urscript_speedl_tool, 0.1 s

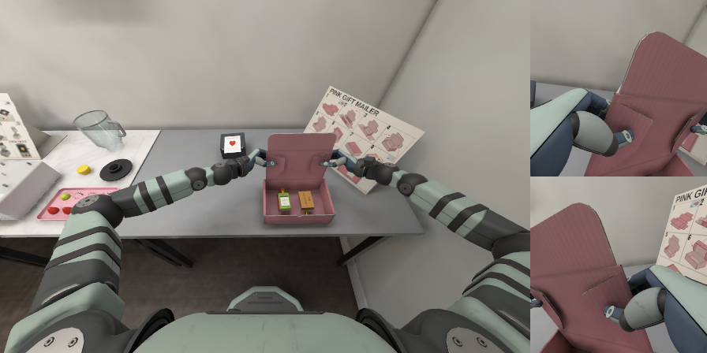R 204 474 435, -94 35 0, 0 0 100, 5, tips 12 32 103, 17 49 105, 3 50 104, -10 50 101. L 34 470 434, 94 34 0, 0 0 -100, 5, tips 12 -30 103, 17 -48 104, 3 -48 104, -11 -47 103. Base. Head 0 52. Camera 1452, 0 79 61, 100 0 0

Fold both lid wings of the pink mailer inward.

speedl(in_tool([-0.007, -0.010, -0.023, 0.00, 0.00, 0.00]), a=5) # right
rq_move(246) # right
set_thumb([0.000, 0.009, 0.002]) # right
set_index([0.000, 0.000, 0.000]) # right
set_middle([0.004, -0.010, 0.001]) # right
set_ring([0.000, 0.000, 0.000]) # right
speedl(in_tool([-0.011, 0.010, -0.022, 0.00, 0.00, 0.00]), a=5) # left
rq_move(248) # left
set_thumb([-0.002, -0.010, 0.000]) # left
set_index([0.005, 0.009, -0.003]) # left
set_middle([0.000, 0.000, 0.000]) # left
set_ring([-0.002, 0.016, 0.000]) # left
set_base([0.000, 0.000, 0.00])
set_head([0.00, 0.00])
